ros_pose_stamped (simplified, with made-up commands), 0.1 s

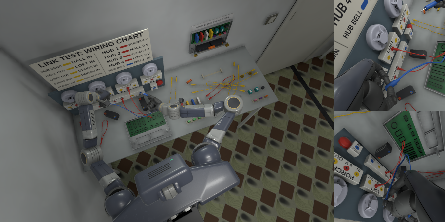R 564 -132 325, 96 26 0, -7 26 -96, 0, tips 15 37 124, 16 54 126, 7 45 63, -10 42 57, -22 41 52. L 647 114 319, -13 12 -98, -70 70 18, 0, tips 20 -36 106, 19 -56 108, 6 -45 63, -10 -43 55, -22 -42 50. Base. Camera 25 -14 1474, 33 -14 -93, -46 -89 -3
right_pose: {position: {x: 0.5641, y: -0.1315, z: 0.3251}, orientation: {x: -0.498, y: 0.499, z: -0.351, w: 0.616}}
right_gripper: {position: 0.0000}
right_thumb: {thumb_x: 0.0146, thumb_y: 0.0371, thumb_z: 0.1241}
right_index: {index_x: 0.0164, index_y: 0.0540, index_z: 0.1262}
right_middle: {middle_x: 0.0066, middle_y: 0.0451, middle_z: 0.0633}
right_ring: {ring_x: -0.0098, ring_y: 0.0423, ring_z: 0.0567}
right_little: {little_x: -0.0219, little_y: 0.0412, little_z: 0.0517}
left_pose: {position: {x: 0.6468, y: 0.1136, z: 0.3188}, orientation: {x: 0.382, y: -0.920, z: -0.081, w: 0.035}}
left_gripper: {position: 0.0000}
left_thumb: {thumb_x: 0.0200, thumb_y: -0.0356, thumb_z: 0.1057}
left_index: {index_x: 0.0187, index_y: -0.0558, index_z: 0.1076}
left_middle: {middle_x: 0.0063, middle_y: -0.0451, middle_z: 0.0629}
left_ring: {ring_x: -0.0100, ring_y: -0.0435, ring_z: 0.0554}
left_little: {little_x: -0.0219, little_y: -0.0417, little_z: 0.0504}
base: {forward: 0.0000, left: 0.0000, turn_left: 0.000}

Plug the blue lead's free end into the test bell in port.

right_pose: {position: {x: 0.5638, y: -0.1305, z: 0.3253}, orientation: {x: -0.499, y: 0.499, z: -0.351, w: 0.615}}
right_gripper: {position: 0.0003}
right_thumb: {thumb_x: 0.0160, thumb_y: 0.0462, thumb_z: 0.1213}
right_index: {index_x: 0.0179, index_y: 0.0446, index_z: 0.1231}
right_middle: {middle_x: 0.0066, middle_y: 0.0452, middle_z: 0.0632}
right_ring: {ring_x: -0.0099, ring_y: 0.0425, ring_z: 0.0565}
right_little: {little_x: -0.0213, little_y: 0.0404, little_z: 0.0524}
left_pose: {position: {x: 0.6468, y: 0.1146, z: 0.3178}, orientation: {x: 0.384, y: -0.919, z: -0.080, w: 0.033}}
left_thumb: {thumb_x: 0.0203, thumb_y: -0.0476, thumb_z: 0.0997}
left_index: {index_x: 0.0213, index_y: -0.0449, index_z: 0.1007}
left_middle: {middle_x: 0.0063, middle_y: -0.0446, middle_z: 0.0629}
left_ring: {ring_x: -0.0101, ring_y: -0.0429, ring_z: 0.0556}
left_little: {little_x: -0.0214, little_y: -0.0413, little_z: 0.0507}
base: {forward: 0.0000, left: 0.0001, turn_left: 0.000}
